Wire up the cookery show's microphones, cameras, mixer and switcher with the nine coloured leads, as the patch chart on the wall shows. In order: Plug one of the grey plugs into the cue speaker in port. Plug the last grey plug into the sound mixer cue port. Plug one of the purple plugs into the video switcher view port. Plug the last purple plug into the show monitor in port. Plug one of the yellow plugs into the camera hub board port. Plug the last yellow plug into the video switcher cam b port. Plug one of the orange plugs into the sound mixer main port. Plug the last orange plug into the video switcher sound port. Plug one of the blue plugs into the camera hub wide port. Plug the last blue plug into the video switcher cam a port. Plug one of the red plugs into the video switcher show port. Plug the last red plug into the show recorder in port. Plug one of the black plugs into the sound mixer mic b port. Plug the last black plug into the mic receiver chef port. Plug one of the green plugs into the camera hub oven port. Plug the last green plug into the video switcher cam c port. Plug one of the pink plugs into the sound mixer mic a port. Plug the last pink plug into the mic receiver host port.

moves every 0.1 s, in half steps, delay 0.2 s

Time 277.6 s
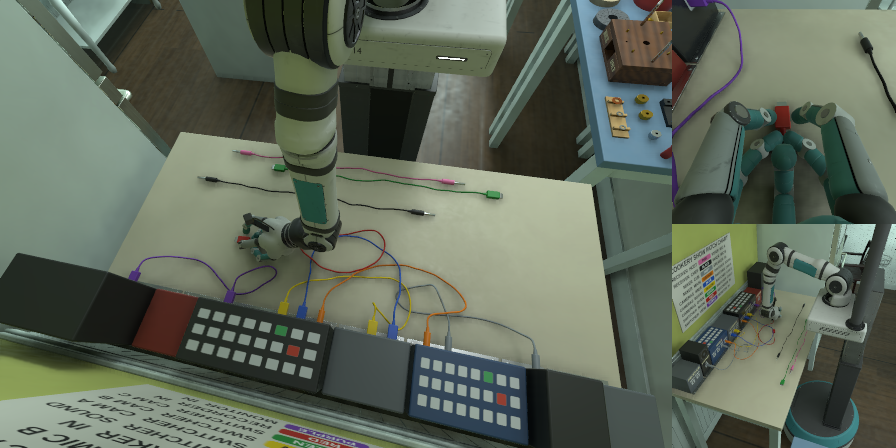C566 R433681319420558516558566548022t500472646i527491647m505505639r513482591l492496640e490545328

Rm494494494l508504495
Rm494493494
hold
hold
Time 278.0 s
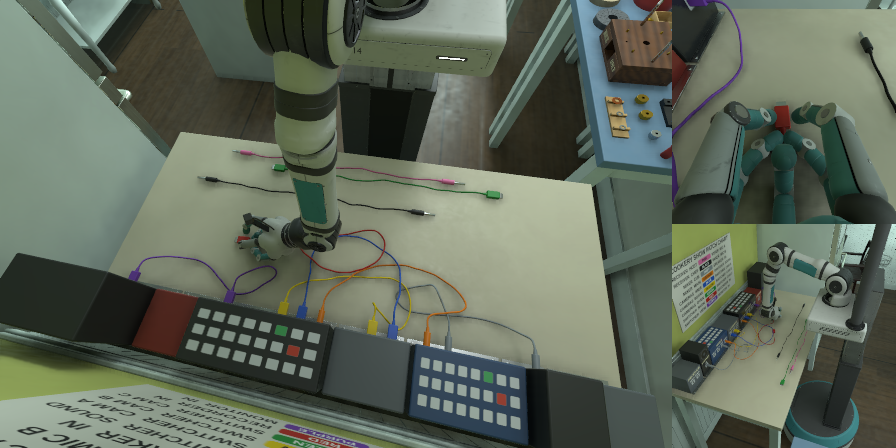C566 R433681319420558516558566548022t500472646i527491647m505505640r513482591l493496640e490545328

Rm506508503l491497503
Rm505508503
Rm505508503
Rm503505503l493498504
Rm501503503l495500504
Rm499500502l498503503
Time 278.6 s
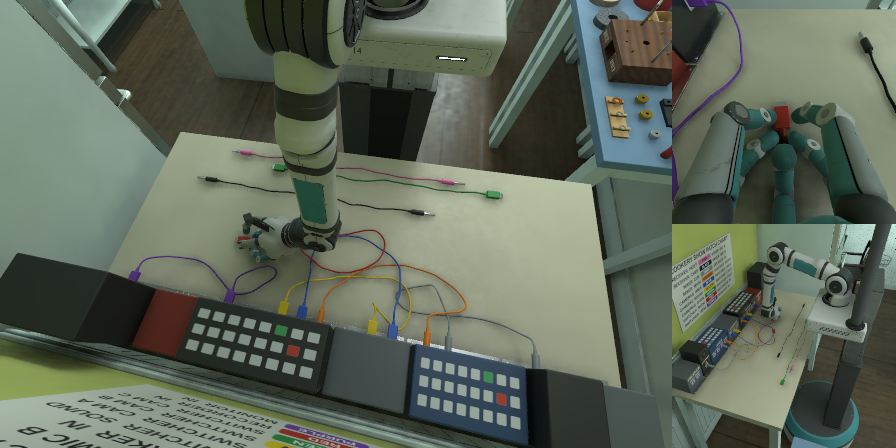C566 R433681319420558516558566548027t500472646i527491647m509511642r513482591l486493642e490545328

Rm497499501l499505502
Rm496498501l500507502
Rm495499501l499508501
Rm496500500l498509500
hold
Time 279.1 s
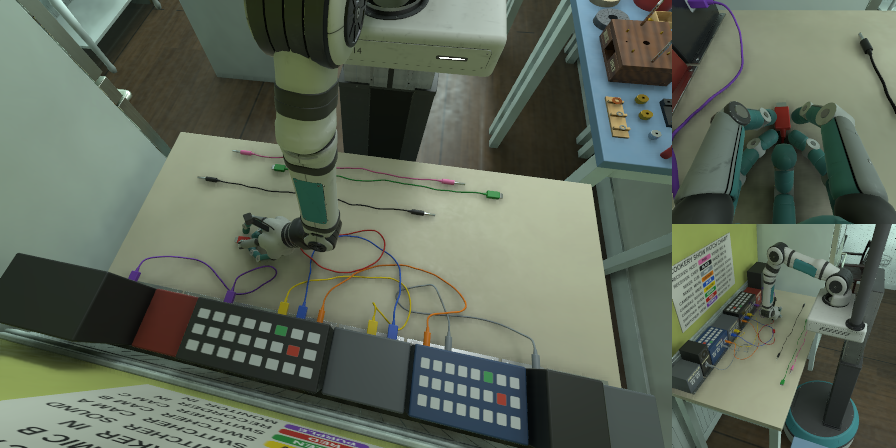C566 R433681319420558516558566548025t500472646i527491647m508509644r513483592l488494645e490545328

hold
R498500505500498496500
R498496505499494489500
R498492505498492483500
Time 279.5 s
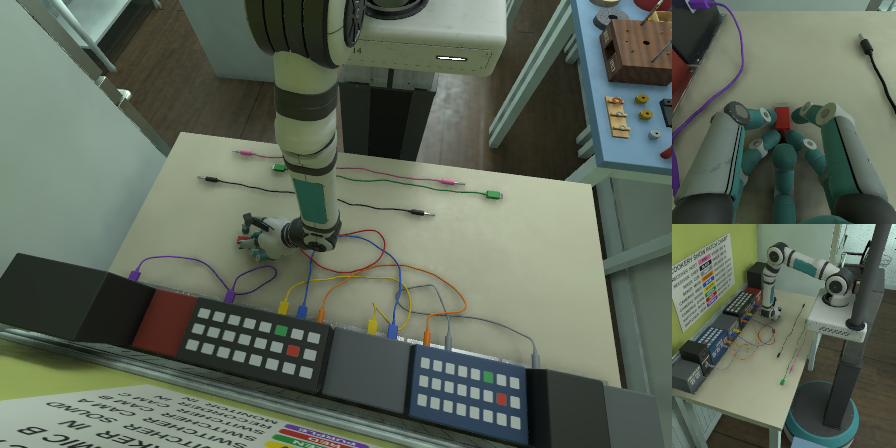C566 R433681319420558516557566548024t500472646i527491647m506508643r513483592l489495644e490544328

R500490504497492481500m504501500l497496499
R499494503498494483500m504501500l495492500
R496500502498496488500l497490500
R496504502m501501502l501499502
